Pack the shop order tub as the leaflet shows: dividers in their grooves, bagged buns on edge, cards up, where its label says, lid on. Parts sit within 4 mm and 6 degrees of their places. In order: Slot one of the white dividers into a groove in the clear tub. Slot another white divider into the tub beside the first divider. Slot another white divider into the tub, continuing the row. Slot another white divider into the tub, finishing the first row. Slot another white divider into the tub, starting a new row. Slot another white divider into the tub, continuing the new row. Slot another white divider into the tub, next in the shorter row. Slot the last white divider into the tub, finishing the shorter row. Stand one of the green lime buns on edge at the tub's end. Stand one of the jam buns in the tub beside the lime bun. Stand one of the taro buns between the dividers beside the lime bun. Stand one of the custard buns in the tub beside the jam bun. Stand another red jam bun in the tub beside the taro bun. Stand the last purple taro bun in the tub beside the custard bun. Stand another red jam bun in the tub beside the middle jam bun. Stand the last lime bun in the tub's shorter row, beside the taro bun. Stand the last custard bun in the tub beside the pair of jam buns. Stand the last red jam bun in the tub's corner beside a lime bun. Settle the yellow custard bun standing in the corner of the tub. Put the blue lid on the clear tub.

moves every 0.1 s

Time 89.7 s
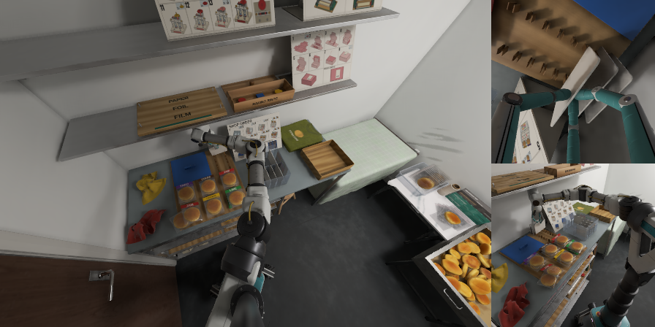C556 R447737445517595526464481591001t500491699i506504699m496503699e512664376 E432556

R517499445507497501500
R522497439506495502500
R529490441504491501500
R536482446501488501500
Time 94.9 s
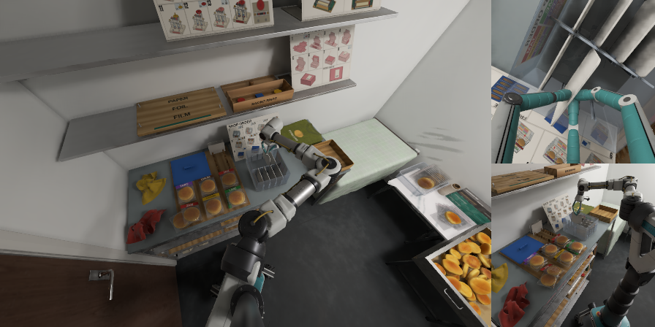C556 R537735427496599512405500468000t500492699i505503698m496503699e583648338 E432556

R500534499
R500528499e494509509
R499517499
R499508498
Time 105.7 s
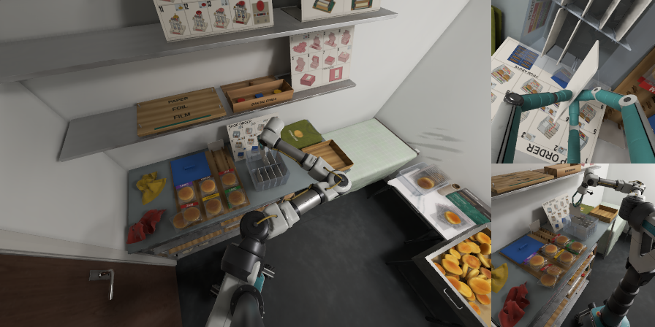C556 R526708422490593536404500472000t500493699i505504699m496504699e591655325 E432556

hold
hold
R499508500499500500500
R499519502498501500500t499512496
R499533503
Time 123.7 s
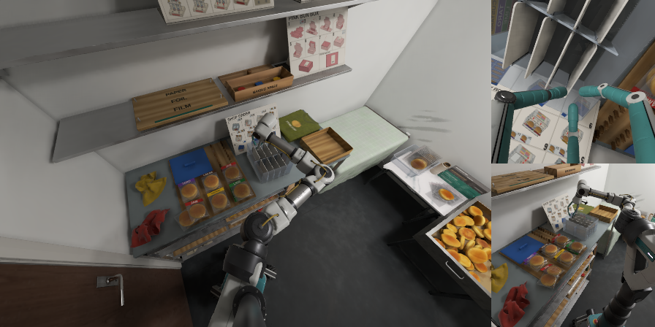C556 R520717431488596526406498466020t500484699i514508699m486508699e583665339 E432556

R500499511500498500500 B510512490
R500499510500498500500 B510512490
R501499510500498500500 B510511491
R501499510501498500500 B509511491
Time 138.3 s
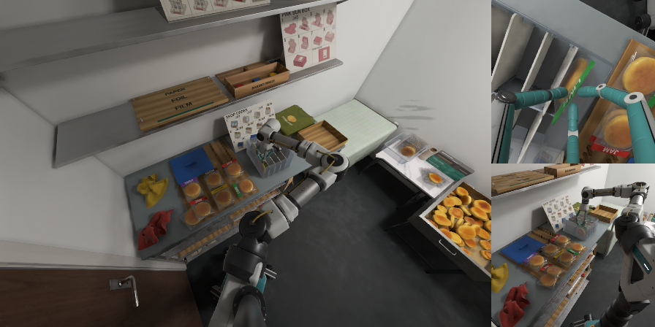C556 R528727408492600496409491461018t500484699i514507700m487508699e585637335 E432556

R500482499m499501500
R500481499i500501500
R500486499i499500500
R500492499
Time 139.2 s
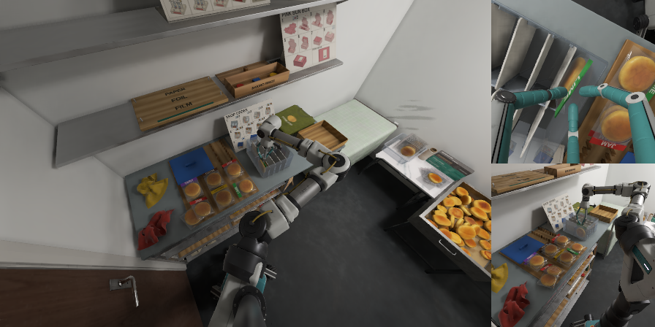C556 R528723408492600496408491461020t500484699i514509700m486508699e585636334 E432556

R498519497500503500500
R499519497500503499500
R499513498
hold
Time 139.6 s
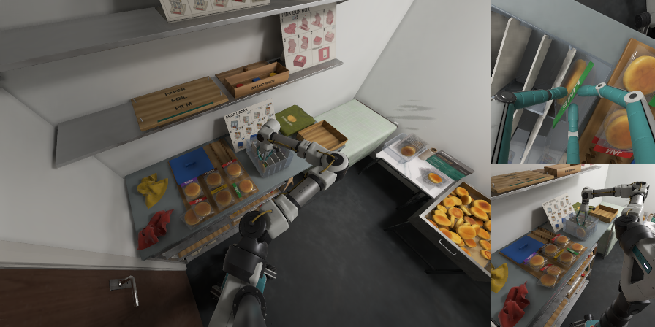C556 R528729408493600496407492464018t500484699i513505699m486508699e584636335 E432556

R498502498500501500500
Ri501505501
R498500498i501506501
Ri502507501
Rt500504501i496502501m504498500
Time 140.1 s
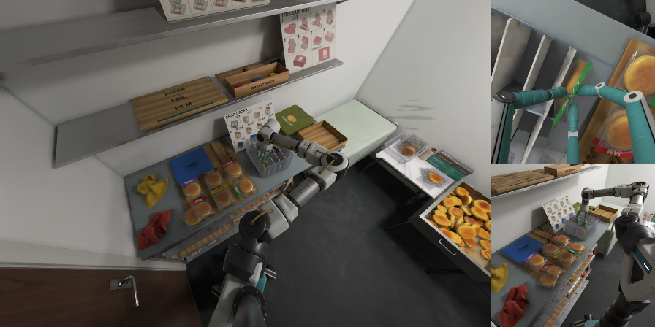C556 R528729408493600496407492464018t500484699i513505699m486508699e584636335 E432556

Ri496501501
Rt500504500m504498500
Ri499502500m500499500
Rt500503499i497501499m502499499
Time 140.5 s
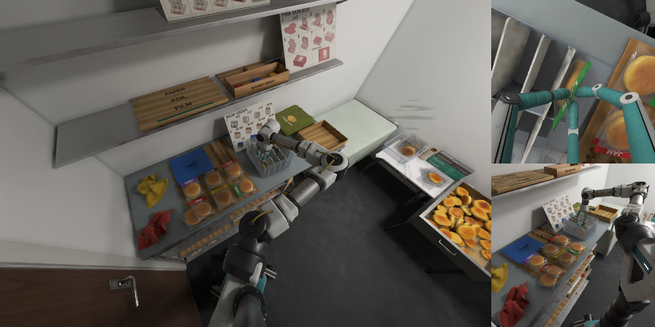C556 R528729407493600496407492464009t500489699i510503699m490506699e584636335 E432556

hold
hold
hold
R498498499m500499500
R498496499
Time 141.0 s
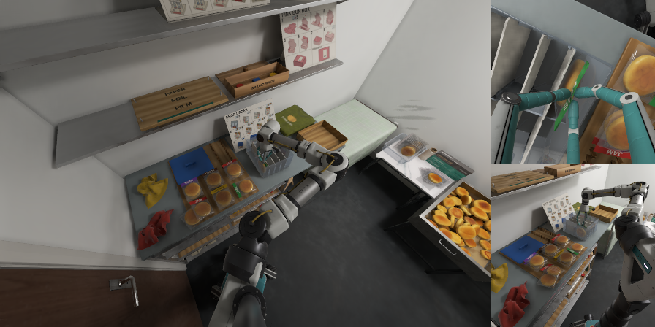C556 R528729407493600496407492464007t500490699i509502699m491506699e584636335 E432556

R498494499500500500500
R499494499500499500500
R499495500500497500500e499506504
R499496500501495500500
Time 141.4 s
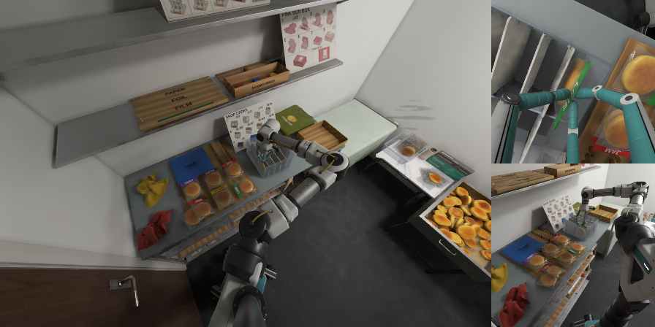C556 R528728407492600496407491463007t500490699i508504699m491505699e584636335 E432556

R499498501501494500500
R499501500501494500500
R499502500500496500500
R499504500
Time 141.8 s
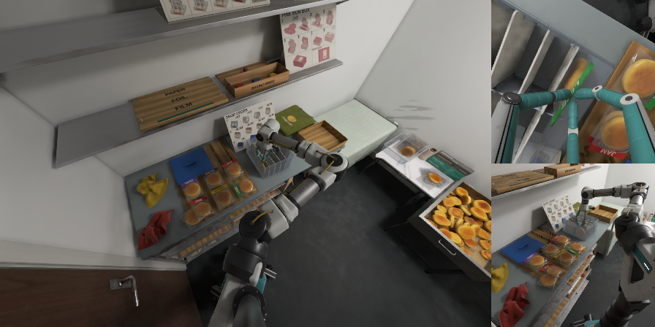C556 R527729408492600496410492457006t500490699i507504699m491505699e584638335 E432556

R500503499
hold
hold
R499499499
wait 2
R499498499t500499500m500501500
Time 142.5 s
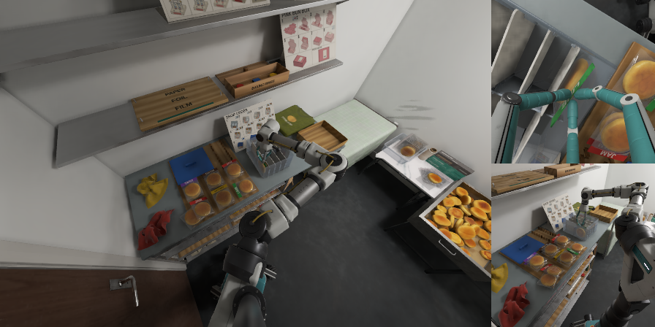C556 R528730408492600496410491457006t500490699i507504698m491504699e584638335 E432556

R499497499t500497501i503502501m498502501
R499496499t500494501i506504501m495503501
R499495499i506504501m495503501
R500491499m495503501
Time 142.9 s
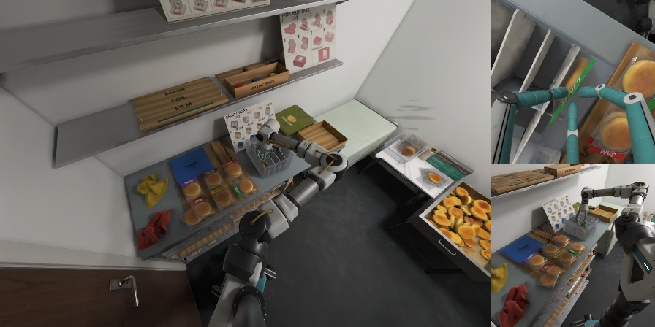C556 R527729408492600496410491457017t500485700i513507699m487507699e584638335 E432556

R500487499i503502500m497503500
R500482499
R500481499m500501500
R500485499m501499500
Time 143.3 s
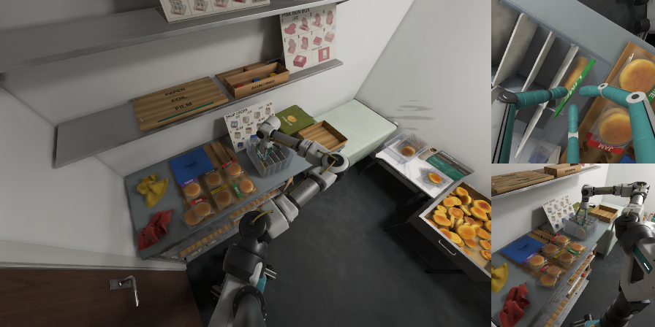C556 R528723408493600496410491457021t500484700i515508699m485509699e584637335 E432556

Rm501499500
Ri499500500
hold
hold
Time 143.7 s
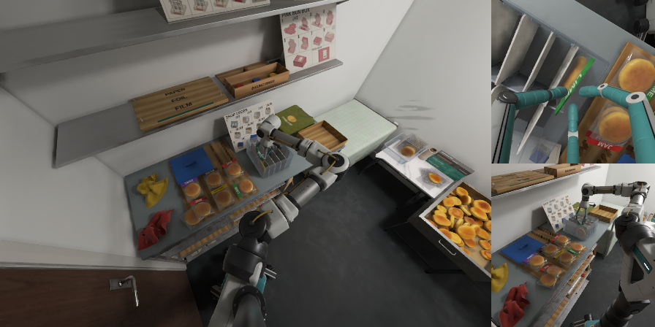C556 R528722408492600496410491457020t500484700i514508699m486508699e585636334 E432556

hold
R500501497500502500500
R500504495500505500500
R500509494500505500500
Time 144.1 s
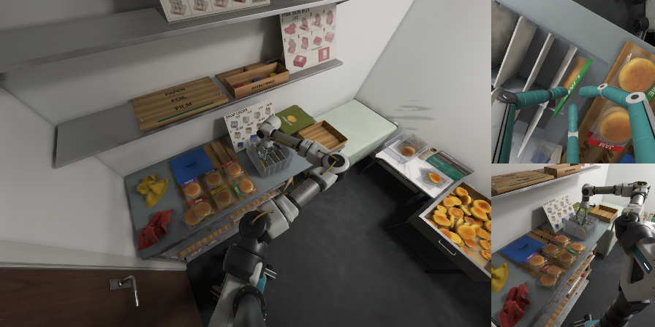C556 R528723408492600496409491460020t500484700i514508699m486508699e585636334 E432556

R499514495500504500500
R499517497
R499516498
R499511498500501500500
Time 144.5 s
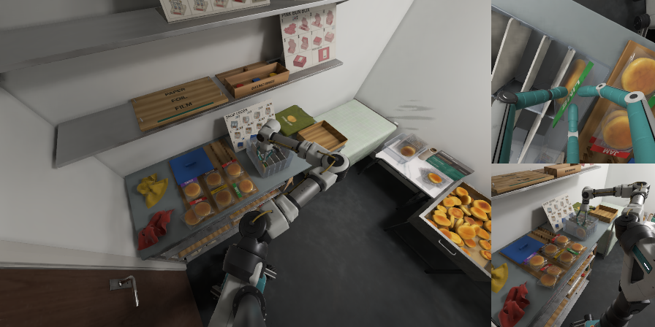C556 R528729407492600496408491462018t500484700i513505699m486508699e585637334 E432556

Ri501503501
Ri502504501
Ri502506501
Ri503506502
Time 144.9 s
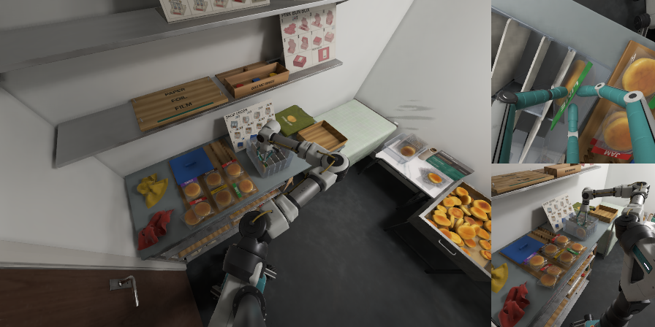C556 R528730407492600496408491462018t500484700i513504698m486508699e585637334 E432556

Ri503507502
Rt500502499i502507502
Rt500506500i496502501m504498500
Ri496501501
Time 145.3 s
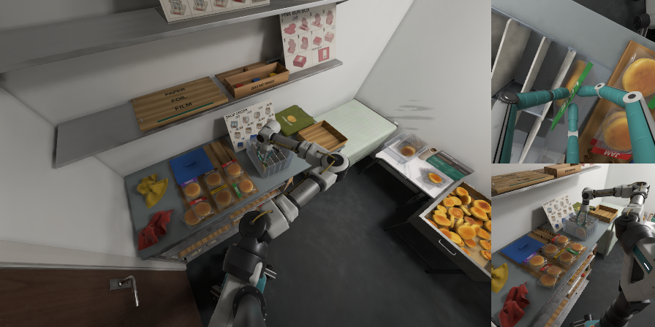C556 R528730407492600496408491462013t500488700i512504699m488507699e584637334 E432556

Rt500504500i495500500m504498500
Ri498502500m501500500
Rt500503499i497501499m502499499
hold
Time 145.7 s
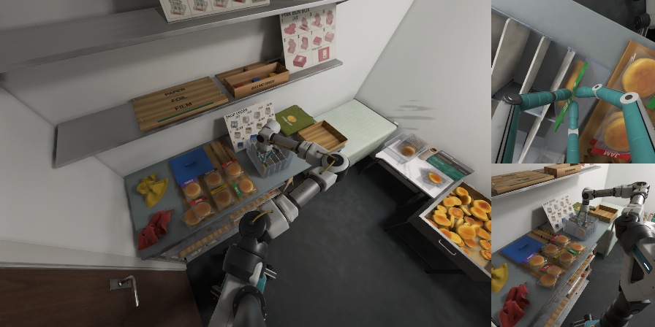C556 R528730407492600496408491462008t500490700i509503699m490506699e585637334 E432556

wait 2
R498498499
R498496499
R498494500
R498494500501499500500
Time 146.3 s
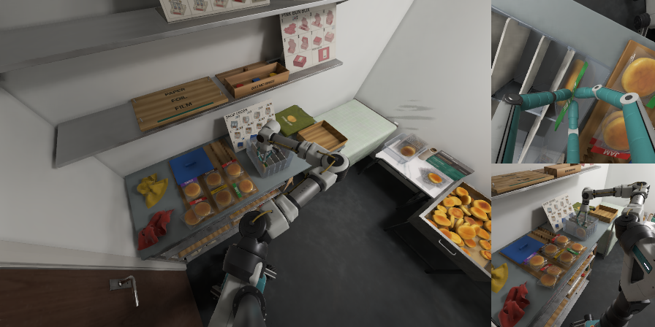C556 R528729407492600496408491462007t500491700i509503699m491506699e585637334 E432556

R498495501501497500500
R499497502501495500500
R499498502500495500500
R499500502500496500500
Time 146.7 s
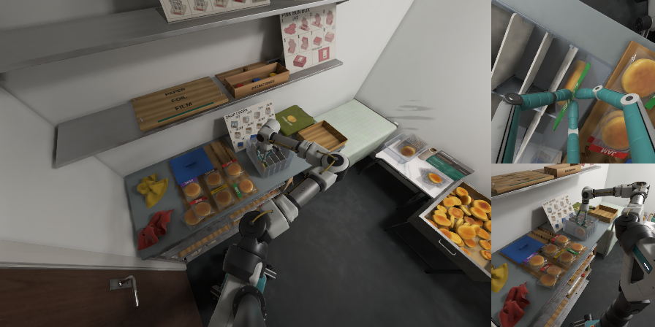C556 R528728408492600496410491458007t500491699i508505699m491506699e585637335 E432556

R499502501500497500500
R500504500e498507505
R500503499
hold
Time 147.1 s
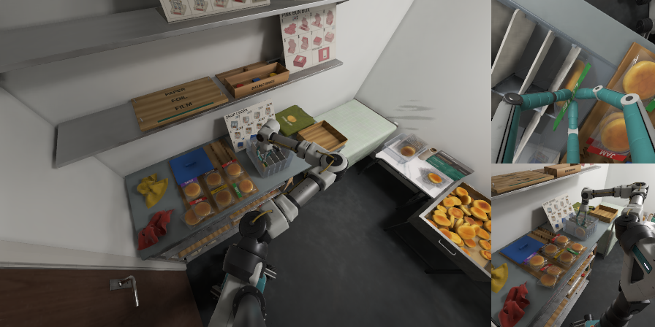C556 R528730408492600496411491456006t500491699i508505699m491506699e584638335 E432556

hold
hold
R499498499t500501500
R499497499t500497500i503501501m498501501
R499496499t500493500i505503501m496502501
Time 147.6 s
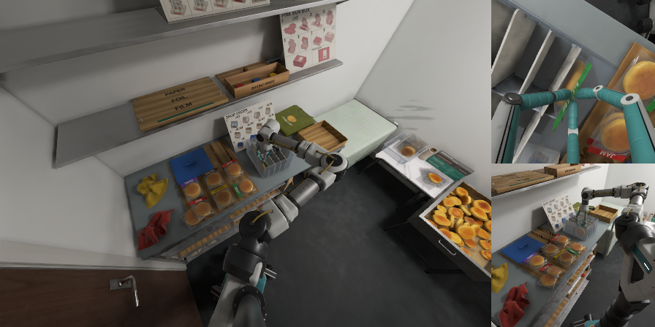C556 R528730408492600496411491456009t500489700i509505699m490506699e584638335 E432556

R499494499t500493500i506503501m496503501
R500491499m496503500
R500486499i502501500
R500483499
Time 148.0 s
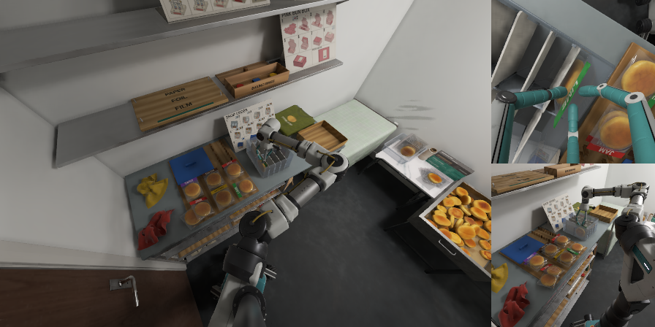C556 R528727408492600496411491456020t500484700i514508700m485509699e585638335 E432556

R500481499
R500486499m501500500
hold
hold
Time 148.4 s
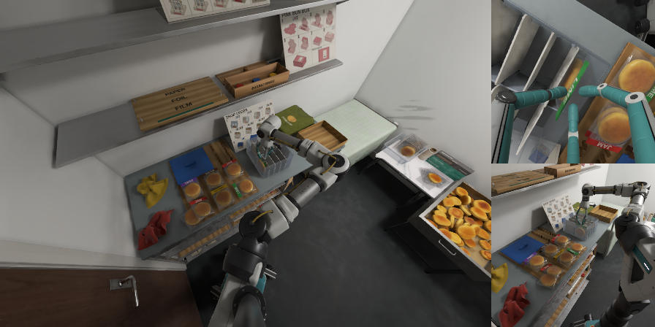C556 R528723408492600496411491456020t500484700i514508700m486509699e585637334 E432556

R499498499
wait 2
R498505500500498500500
R497512501501496500500
R496519501
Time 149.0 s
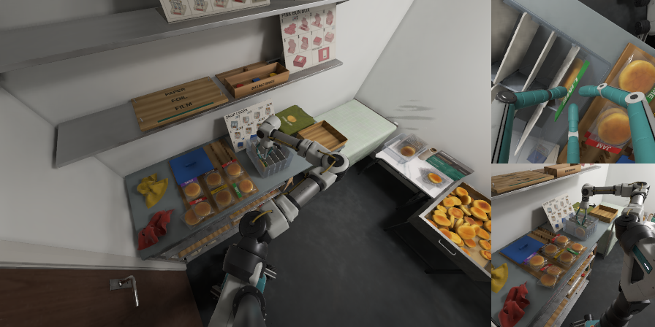C556 R528724409492600496412491454020t500484700i514508700m486509699e584637335 E432556

R497520500
R498514498
hold
R498502498m499503501
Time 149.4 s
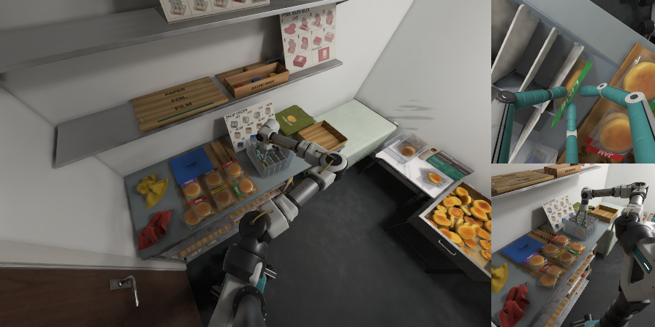C556 R527730409492600497412492453019t500484700i514508700m487505699e584638336 E432556

Rm499504501
Rm499505501
hold
Rm498506502
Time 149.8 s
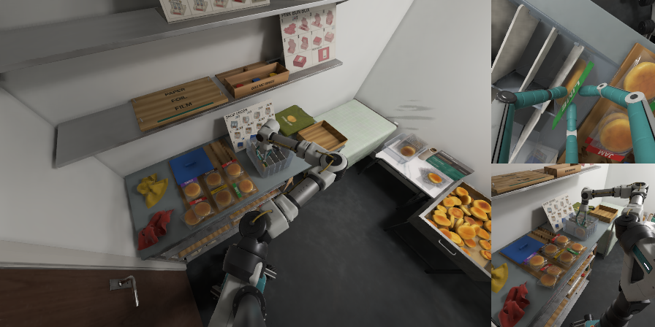C556 R527730409492600497412491453018t500484700i514508700m487505699e584638336 E432556

Rt500505500i495498500m504501501
hold
Rt500505500i495497500m505500500
Rt500502499i497498499m504501499
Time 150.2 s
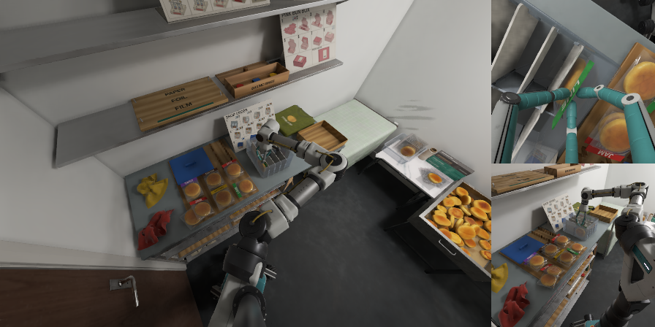C556 R527730409492600497412491453010t500488700i510506700m489503699e584638335 E432556

Rt500502499i497499499m503501499
Ri498499499m503501499
Rt500502500
Rm502501500
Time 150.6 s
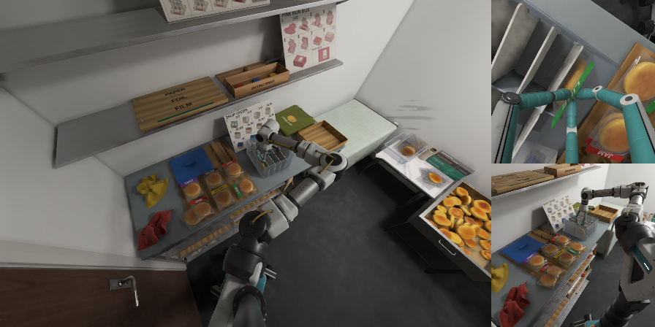C556 R527730409492600497412492453006t500490699i507505699m492503699e584638335 E432556

R499498499
R499496499
R499494498
R500493498
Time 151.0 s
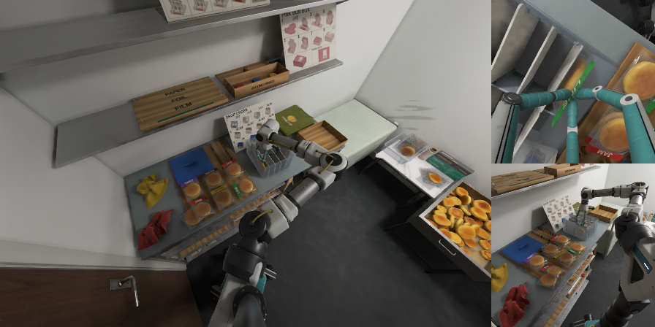C556 R527729409492600497412492453005t500490699i507505699m492503699e584638335 E432556

R500495498500501499500
R501497498500503499500
R501499497
R501500497500503500500
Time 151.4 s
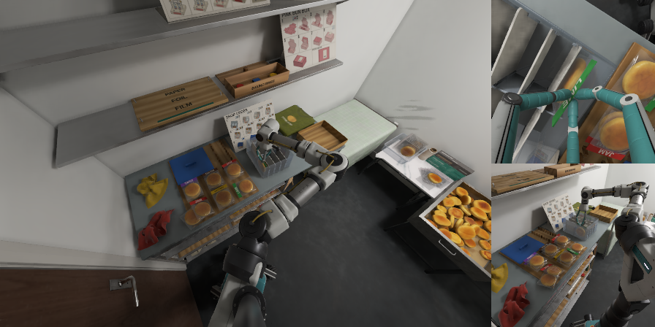C556 R527728408493600497411492455004t500491699i507504699m493504699e584637335 E432556

R501502497
R500503498
R500503499
hold
